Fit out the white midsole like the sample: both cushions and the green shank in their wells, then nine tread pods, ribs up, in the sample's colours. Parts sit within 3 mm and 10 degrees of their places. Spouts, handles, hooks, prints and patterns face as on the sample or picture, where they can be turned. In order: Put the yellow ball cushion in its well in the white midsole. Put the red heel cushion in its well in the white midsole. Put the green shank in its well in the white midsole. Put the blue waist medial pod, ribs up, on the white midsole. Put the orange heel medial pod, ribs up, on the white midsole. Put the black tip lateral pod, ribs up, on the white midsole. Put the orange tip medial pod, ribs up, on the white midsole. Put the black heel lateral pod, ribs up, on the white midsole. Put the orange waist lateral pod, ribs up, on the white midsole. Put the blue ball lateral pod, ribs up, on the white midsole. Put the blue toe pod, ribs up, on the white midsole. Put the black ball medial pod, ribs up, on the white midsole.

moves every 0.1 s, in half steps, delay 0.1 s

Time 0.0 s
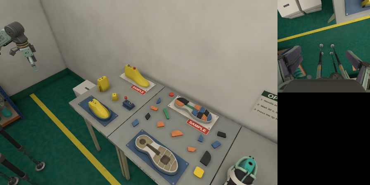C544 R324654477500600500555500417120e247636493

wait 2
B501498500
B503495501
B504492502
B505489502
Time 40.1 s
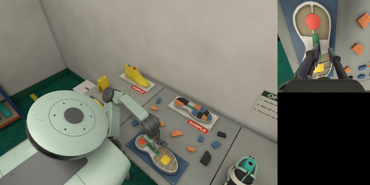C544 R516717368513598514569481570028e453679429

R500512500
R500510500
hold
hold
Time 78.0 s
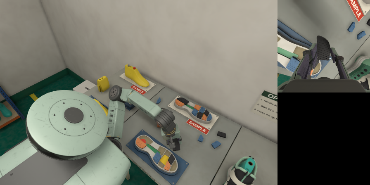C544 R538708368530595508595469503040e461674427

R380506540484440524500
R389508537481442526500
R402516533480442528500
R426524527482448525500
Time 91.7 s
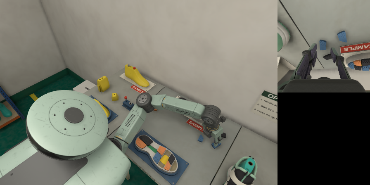C544 R597711372533594507452511587042e504681415

hold
hold
hold
R508508503497500511495
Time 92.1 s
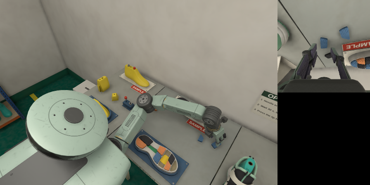C544 R599711373536593507454511588042e505682415

R517516503494500525500
R525530503492500535500
R527540505493500537500
R522548506494500534500
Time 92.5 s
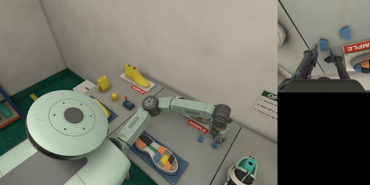C544 R603716373517599503452505588037e512682410

R514546503495500527500
R507532502497498517500
R503518500
R500508500
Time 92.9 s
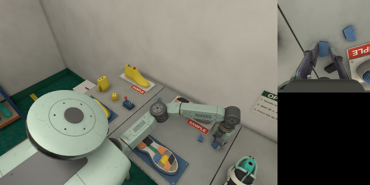C544 R606724374499600500451500587037e523686401

hold
hold
R500498500500500500485
hold
R500500500
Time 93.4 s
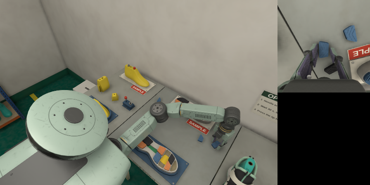C544 R606725374500600500451500587036e523687401

hold
hold
hold
hold
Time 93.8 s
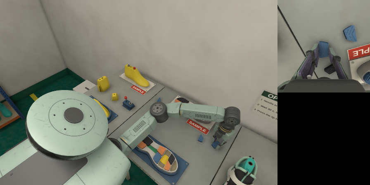C544 R606725374500600500451500587028e523687401

R500500500500500500490
hold
hold
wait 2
R500484500501502499500
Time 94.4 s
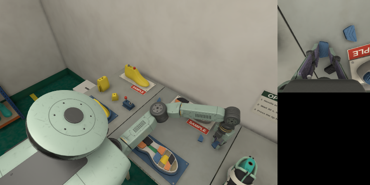C544 R606725374500600500451500587027e523687401

R496464498502506496500
R475440494505524485500
R451430489509546472500
R425442483516570468500e411486571
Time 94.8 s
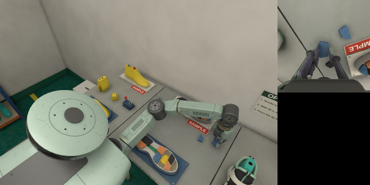C544 R602716373508600502462501593027e520683403

R407464478522584468500
R400482476526588478500
R396490475529590489500
R397496474528590501500
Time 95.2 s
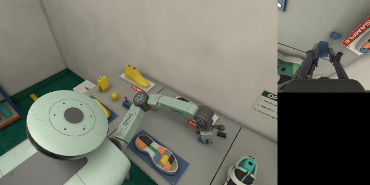C544 R582708369532595507521486597027e500681418

R400500476528588506500
R399500475529588511500
R399500475528590512500e453494514
R402502475525588518500e457488510
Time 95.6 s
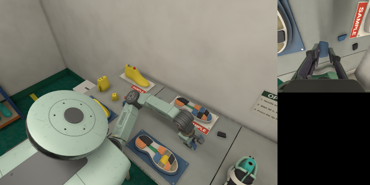C544 R558708363533594506579469552027e486683425

R402504475521590525500e463484505
R404508475516592532500e472480499
R409510477512592538500e490488498
R427516481508588537500e501496499
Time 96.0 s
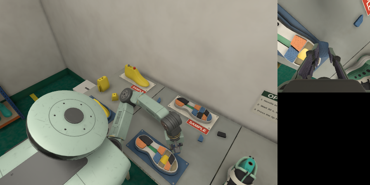C544 R540709359519598503598481496027e480680426

R447522485502582531500e510506499
R470520492500560520500e506504500
R489516497498538510500e496494498
R499508499500518503500e493490498
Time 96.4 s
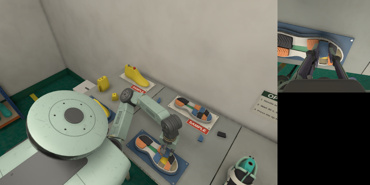C544 R530713356501600501585499447027e480680426

R500504500
hold
hold
R500502500
R501506501
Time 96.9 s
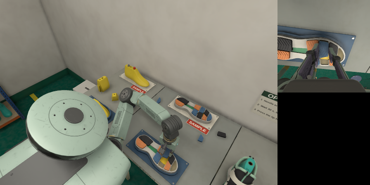C544 R530714356501600501582500443027e479679426

R501510501
R500510500
R500508500
R500508500500500500510
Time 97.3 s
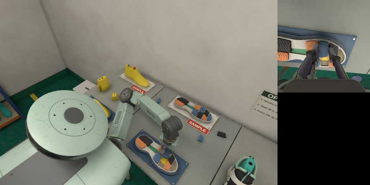C544 R530716356501600501582500443027e480680426

R500506500500500500507
hold
hold
R500500500
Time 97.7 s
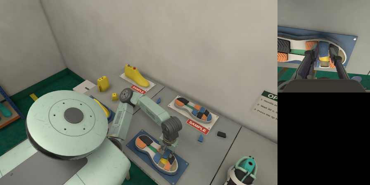C544 R530717356501600501582500443034e480681426

R500494500499500501500
R500490500499500501475
R500490500
hold
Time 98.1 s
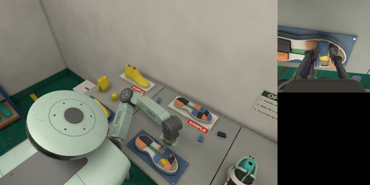C544 R530716356500600500582500443031e480681426

hold
hold
hold
R500502500
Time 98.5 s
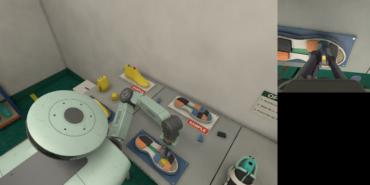C544 R530715356500600500582500443008e480680426

R500506500
R500512500
R500514500
R500514500
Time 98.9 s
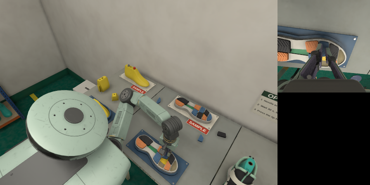C544 R530717356500600500582500443008e480681426

R500514500
R500514500
R500516500
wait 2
R500494503
R500474511502500496500
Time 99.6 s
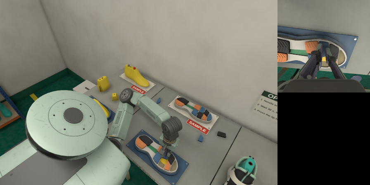C544 R530717356500600500582500443008e480681427

R497458549506498486500e449490507
R494454589512498475529e396486513
R492470610515498472500e371496512
R491484621518498472500e365508507
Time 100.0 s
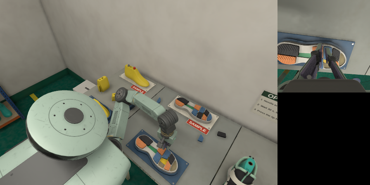C544 R530710366510599504582495443008e469680428

R494494622517498481500e374504496
R494498624516496488500e397506490
R494500622513496496500e434518494
R497502624510496502500e442500486
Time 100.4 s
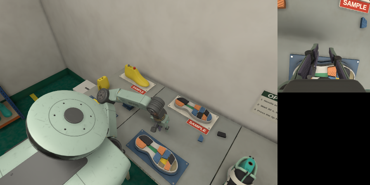C544 R529708392525596516582488444036e443681428

R498502626510496504500e452492485
R498498623510496504500e472502494
R498500626508496503500
R498504626508496503500
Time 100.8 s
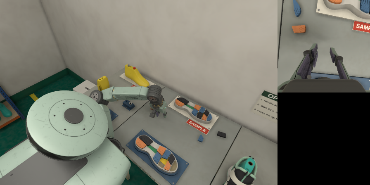C544 R528708422522595523584494445037e432683427

R498504623507496504500
R498506623504496504500
R500510610503496503500
R499514595504498502500
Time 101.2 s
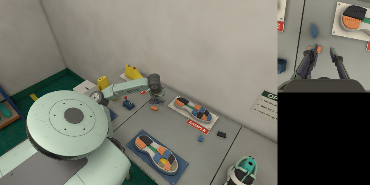C544 R528709446519595526585498447037e433685428

R501514565506498500500
R502512537507498499500
R504508513
hold
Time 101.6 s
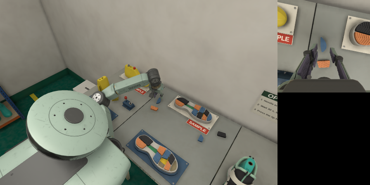C544 R527711461518594529586500448037e434687428

hold
hold
hold
hold
R504506507489500505495
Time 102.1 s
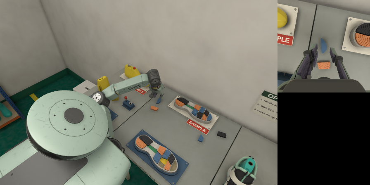C544 R528712461518594530586500449037e434688428

R508514514478500512500
R512530522471500516500e558494511
R514542523468500519500e562486507
R511546520473500518500e561494509
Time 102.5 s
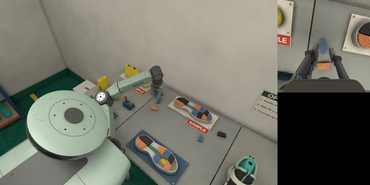C544 R530716464509599514586499448032e445686430

R507542513478500515500e549508508
R503532506486500508500
R501520501
R500508500
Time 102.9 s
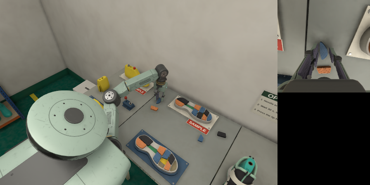C544 R531724467500600500586500448032e452688432

hold
hold
R500500500500500500485
hold
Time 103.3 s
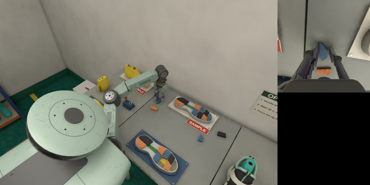C544 R531725467500600500586500448032e451688432

hold
hold
hold
hold
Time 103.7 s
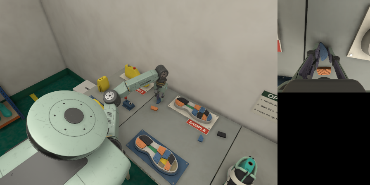C544 R531725467500600500586500448024e451688432

hold
R500500500500500500490
hold
hold
hold
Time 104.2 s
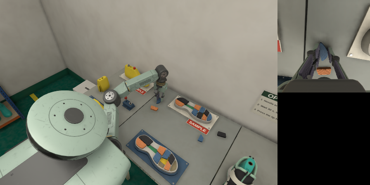C544 R531725467500600500586500448023e451688432

hold
R500478500
R500454494504500499500
R502432465514500492500
R503426428524500485500
R502446398527502479500
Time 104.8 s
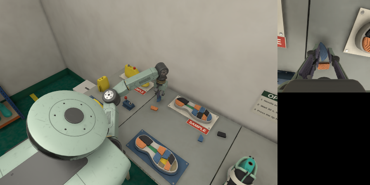C544 R531716464503600504586500448023e450684430

R506470378527504477500
R506486370519504479500
R507494371510504485500
R509500370500506489500
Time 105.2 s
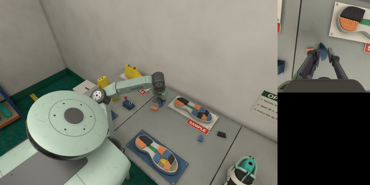C544 R532708436519595525584497446023e434678425

R509502373493506496500
R509502373490504498500
R512500373489504497500
R510500372489506497500e539490507
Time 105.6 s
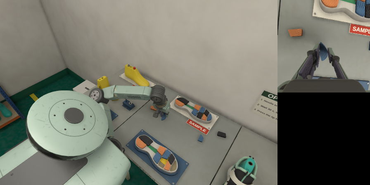C544 R533708412524595522583493444023e436675424

R510500374489506497500e559504516
R510500374489506497500e562496510
R512500373487506498500e576496507
R512500373486504502500e595494504
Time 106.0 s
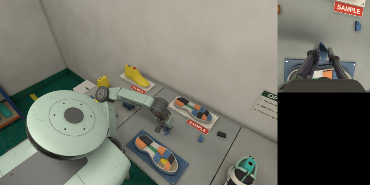C544 R535708386527595515580486442023e446673426

R513502374483504511500e616496497
R514506373484504521500e635492485
R514510382485504528500e649502474
R512516397489504532500e635500465
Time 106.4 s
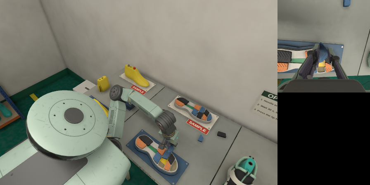C544 R537709359520598505580487441023e470671424

R512524422494504528500
R507524458497502517500
R502520484498502507500
hold
